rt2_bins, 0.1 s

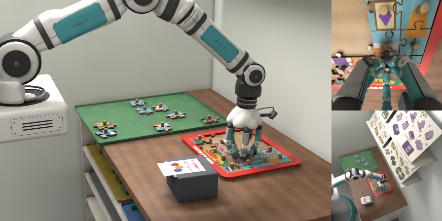R 687 -64 790, -7 0 -100, -82 -57 6, 19, tips 0 -15 145, 14 -4 146, 11 14 146, -12 15 147, -15 -5 146. Base. Camera -10 -1254 1423, 33 88 -34, 93 -36 0

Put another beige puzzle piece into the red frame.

0 128 128 128 128 128 128 193 128 125 128 130 127 128 129 129 128 127 129 128 126 127 128 128 128 128
